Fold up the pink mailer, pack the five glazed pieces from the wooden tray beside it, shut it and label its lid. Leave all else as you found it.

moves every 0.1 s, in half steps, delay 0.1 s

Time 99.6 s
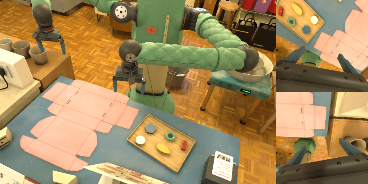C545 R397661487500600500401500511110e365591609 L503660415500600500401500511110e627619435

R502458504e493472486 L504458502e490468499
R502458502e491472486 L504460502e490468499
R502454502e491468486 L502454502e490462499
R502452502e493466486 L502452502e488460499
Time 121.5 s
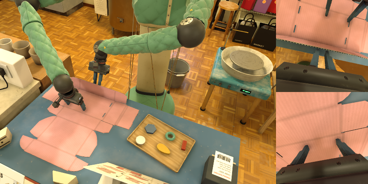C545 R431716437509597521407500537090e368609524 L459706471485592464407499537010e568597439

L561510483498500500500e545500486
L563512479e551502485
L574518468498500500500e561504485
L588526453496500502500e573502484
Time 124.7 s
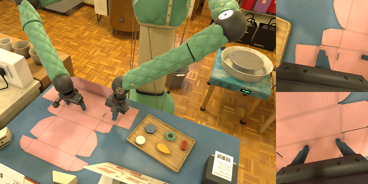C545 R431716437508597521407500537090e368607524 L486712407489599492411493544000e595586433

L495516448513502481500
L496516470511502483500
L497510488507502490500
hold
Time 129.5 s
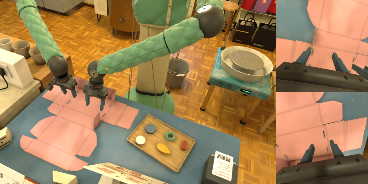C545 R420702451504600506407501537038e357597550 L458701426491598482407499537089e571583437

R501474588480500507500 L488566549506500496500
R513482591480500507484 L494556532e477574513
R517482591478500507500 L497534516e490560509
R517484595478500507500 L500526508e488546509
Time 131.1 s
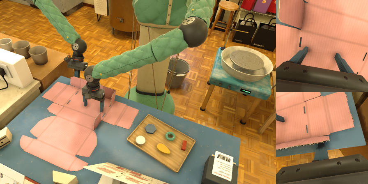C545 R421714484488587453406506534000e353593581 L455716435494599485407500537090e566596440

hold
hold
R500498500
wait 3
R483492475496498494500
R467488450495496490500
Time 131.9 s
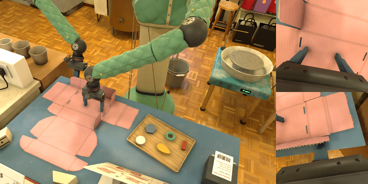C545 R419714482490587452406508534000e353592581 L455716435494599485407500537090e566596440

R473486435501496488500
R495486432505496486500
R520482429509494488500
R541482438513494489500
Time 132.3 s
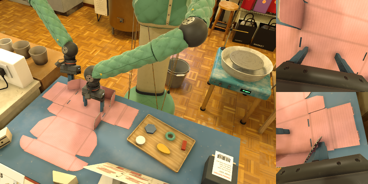C545 R417712468500589455406516531000e353593576 L455716435494599485407500537090e566596440

R556488453515494487500e503514434
R561496473513492485500
R562498491509494488500
R561504509508496492500
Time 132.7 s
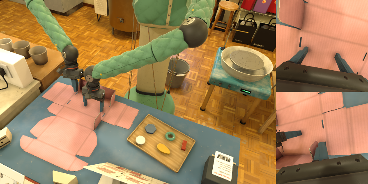C545 R429711461510593464407521529000e354596565 L455716435494599485407500537090e566596440

R553508519506496494500
R537510522
R506500504496500500500
R475488483490502505500
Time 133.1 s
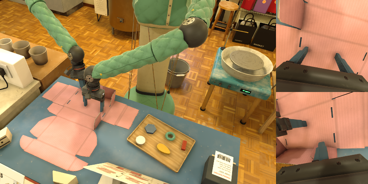C545 R436712463513593465407523527000e355598563 L455716435494599485407500537090e566596440

R435484485487506513500
R408488493485508519500
R401494485499506514500
R408500469514502507500
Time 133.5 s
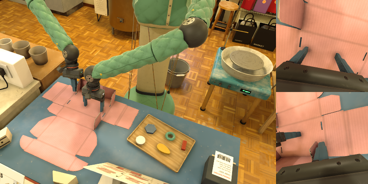C545 R419710460502591459406516530000e354595569 L455716435494599485407500537090e566596440

R416502456522498503500e502496466
R417504450524496501500e504496454
R423502448524498501500
R427502446524498503500
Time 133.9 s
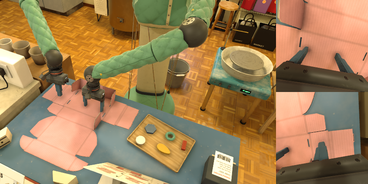C545 R401711449502597476405510531000e355594562 L455716435494599485407500537090e566596440

R437508445524498503500
R451512450524498503500
R466516460524498503500
R481518473522498503500
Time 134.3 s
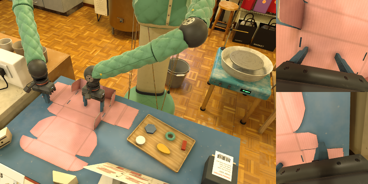C545 R390715438501600496405502530000e358597548 L455716435494599485407500537090e566596440

R493512488514498501500
hold
hold
hold
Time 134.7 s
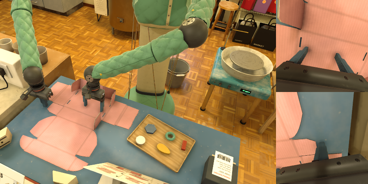C545 R389716437500600500404500529000e359599543 L455716435494599485407500537090e566596440

R504504500
R510510499
R514506497500500502500
R516502495
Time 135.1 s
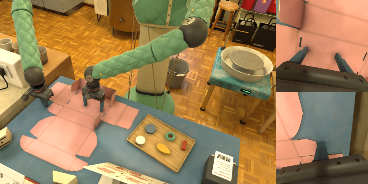C545 R390717436500600500404500529000e360599542 L455716435494599485407500537090e566596440

R514502497
R508500500498500500500
R506498500490500503500
R506494500480500507500
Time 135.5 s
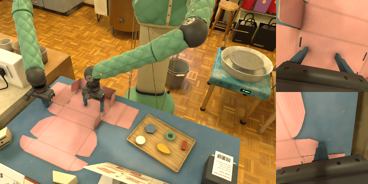C545 R391717436498600497404499529000e359599543 L455716435494599485407500537090e566596440

R506492500474500509500e493494522
R506490500471502512500e493494524
R508488500470508510500e493498526
R510486501472514505500
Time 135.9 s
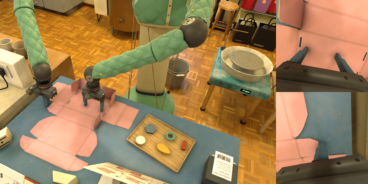C545 R391716436489597477405497532000e357598549 L455716435494599485407500537090e566596440

R514484501482518499500
R516482501494516492500
R518476497501504488500
R520470495503490488500
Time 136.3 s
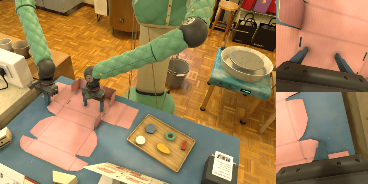C545 R392713435489595472409502541000e357597553 L455716435494599485407500537090e566596440

R528464493499490486500
R536464490495496486500
R545468486493498484500
R551478483495500484500
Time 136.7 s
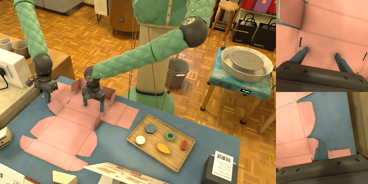C545 R400705433501595469408513537000e356595555 L455716435494599485407500537090e566596440

R555492479495500486500
R555498477493500486500e507508472
R555504479493500486500e508510468
R553510479493500486500e508512468
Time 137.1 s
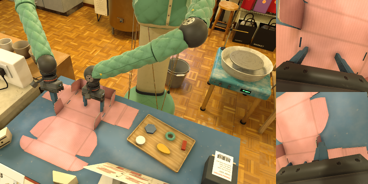C545 R409705429509594466410522537000e357597550 L455716435494599485407500537090e566596440

R549522483493500486500
R539530486495500486500
R530536490495500488500
R524538491496500492500
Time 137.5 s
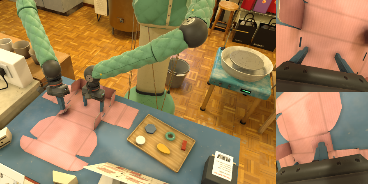C545 R418711425518591462412532536000e359600545 L455716435494599485407500537090e566596440

R514530497498500496500
R508516500
R504510502
L500528506
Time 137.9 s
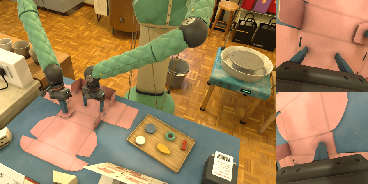C545 R419714425519590461413534535000e359602544 L455716435494599485407500537090e566596440

hold
hold
R490484505509470516500
R476458509518442531500
R466432510522426533500
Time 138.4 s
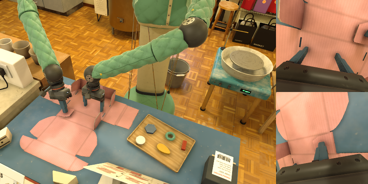C545 R418712425517593468406526523000e360600542 L455716435494599485407500537090e566596440

R465420512526422529535e503462474
R473418515525416525500e506464466
R485422519527408521540
R495446522525408513540
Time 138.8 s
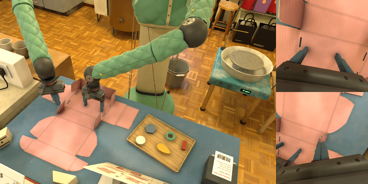C545 R411696428509599495408506461032e360592539 L455716435494599485407500537090e566596440

R501466520522408507540
R505494516516410499540e514502459
R507512512510410493539e512504465
R502530508504438492500e511512473
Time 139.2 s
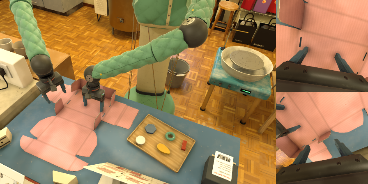C545 R412693432505599511453512413110e362591533 L455716435494599485407500537090e566596440

R502544506502474496500
R502546504
R502540502
R504524508
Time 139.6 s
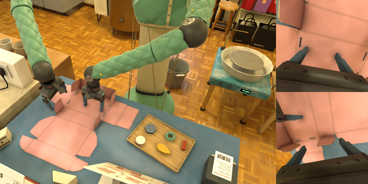C545 R412702432506599513464514408110e363595531 L455716435494599485407500537090e566596440

R509506520
R511488527
R511480527
R514476529
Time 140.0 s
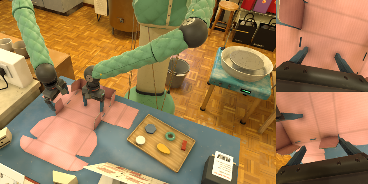C545 R413703436506599512463513408110e362594534 L455716435494599485407500537090e566596440

R516474535
R518478541
R520484545e495492514
R521492549
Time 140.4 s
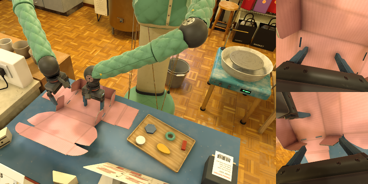C545 R416697442505599510463512408110e359592540 L455716435494599485407500537090e566596440

R521498549502500500500
R520508547496500502500
R516518543488500505500
R514524535486500507500
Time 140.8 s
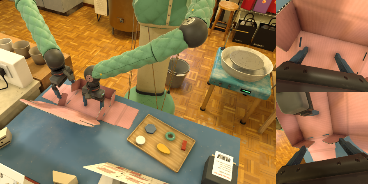C545 R419696450503600505463506407110e357591548 L455716435494599485407500537090e566596440

R509526526488500507493
R507524516494500502500
R507528512498500500479
hold
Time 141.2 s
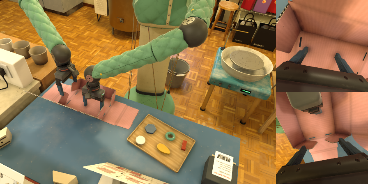C545 R420698454499600497463497407087e356592551 L455716435494599485407500537090e566596440

R502526506500500500486
R502528508
R502524506500500500487
R502526506
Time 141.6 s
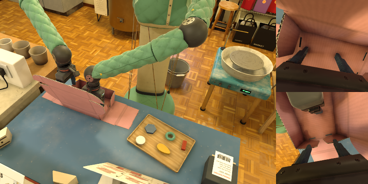C545 R421699454499600497464496407061e356592551 L455716435494599485407500537090e566596440

R502522506500502500493
R502524506
R500524504
R500524504502500498500
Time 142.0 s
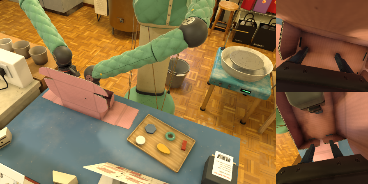C545 R421700454498600496463495407049e356592551 L455716435494599485407500537090e566596440

hold
hold
R503524510
R505524514 L500524506
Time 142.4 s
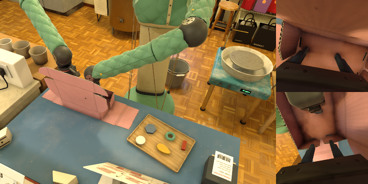C545 R421700454499600495463495407049e356592551 L455716435494599485407500537090e566597440

L500500504
L502470502500500500497e500486498
L502428502500502500500e506458494
L508396502502502500472e517444489
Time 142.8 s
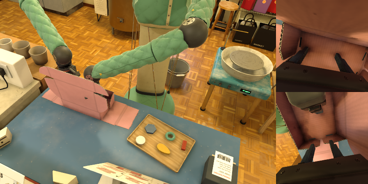C545 R421700454499600495463495407048e356592552 L454713435495599485407500537090e567591439

L530398496504502500500e535446486
Re503504484 L553414487506502498472e553452483
Re503512486 L579442476504504498500e569464480
L597476473506504498472e581490480
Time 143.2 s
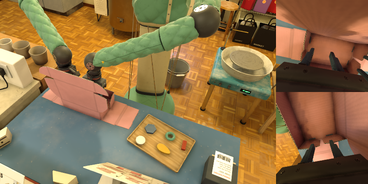C545 R421700455499600495463495407048e356592552 L462693434495599488408500539037e580579435

Re503510486 L603488469506502498500e585492482
L609498468504502498484e585496488
Re503518490 L607502470504502498500e586502490
L605496469504502498500e586500492
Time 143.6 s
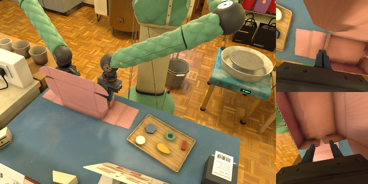C545 R421700455499600496463495407048e356593552 L484692427496600491409500541000e600576432

Re505498480 L603508469504502498500e578504496
L601532473506502496500e570524498
L587548475506502496500e556538501
Re503516488 L575562476504502498500e542542500
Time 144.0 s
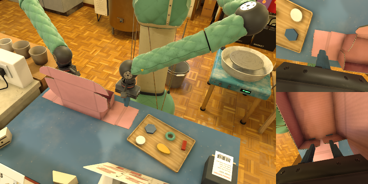C545 R421700455499600496463496407049e356592552 L505695421498600495409500542000e617577432

L553580487504504498500e520560501
L532574490504504498500e496554500
L516568501504502498500
L504546502504502498500
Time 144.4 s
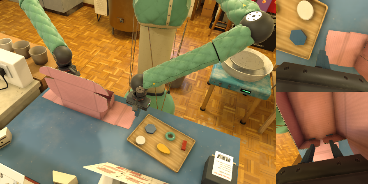C545 R421700455499600496463496407049e356592552 L515712418499600498410500544000e620587432

L502522502
hold
hold
hold
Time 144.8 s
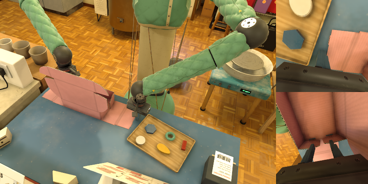C545 R421700455499600496463496407049e356592552 L515716418500600500411500545000e619589432

hold
hold
L500500502
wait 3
L500504502
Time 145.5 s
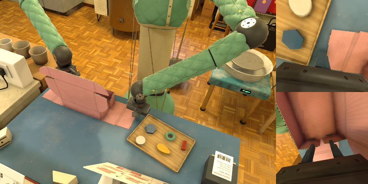C545 R421700455499600496463496407049e356592552 L515716418500600500411500545000e619590432

L496508504
L490506507
L484502509
L486502507
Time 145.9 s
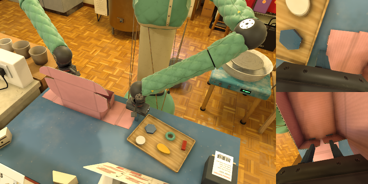C545 R421700455499600496463496407049e356592552 L513717419500600500411500545000e617591432

R505524510 L494500504498500502500
L494498504492502506500
L496494504482502509500
L496492504475500511500e500488500
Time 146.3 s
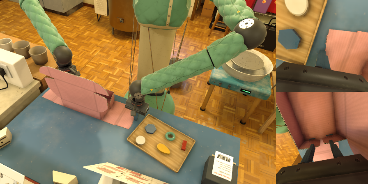C545 R421700455499600496464496407049e356592552 L513717419497600491411502545000e618589432

L494490504473500513500e502490500
L494488506473494515500e504496500
L494488508477486517500e512514501
L492482508487482515500e512514501
